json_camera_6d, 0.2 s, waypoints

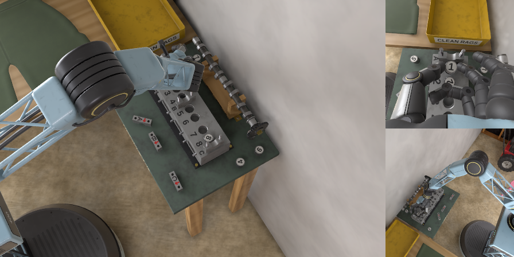R -100 -221 1509, -31 -25 92, 86 -47 17, 24, tips 0 -21 175, 30 60 178, 0 26 180, -30 -25 119. Base. Camera 2252, -1 -39 -92
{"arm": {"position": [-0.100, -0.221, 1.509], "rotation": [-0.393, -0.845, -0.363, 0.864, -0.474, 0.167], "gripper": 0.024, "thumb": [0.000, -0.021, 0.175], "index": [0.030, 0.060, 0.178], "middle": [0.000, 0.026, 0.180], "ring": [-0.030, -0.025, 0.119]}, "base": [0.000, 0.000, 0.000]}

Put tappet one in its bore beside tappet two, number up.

{"arm": {"position": [-0.100, -0.219, 1.515], "rotation": [-0.393, -0.845, -0.363, 0.864, -0.474, 0.167], "gripper": 0.009, "thumb": [0.000, -0.010, 0.172], "index": [0.030, 0.061, 0.178], "middle": [0.000, 0.009, 0.174], "ring": [-0.030, -0.025, 0.119]}, "base": [0.000, 0.000, 0.000]}
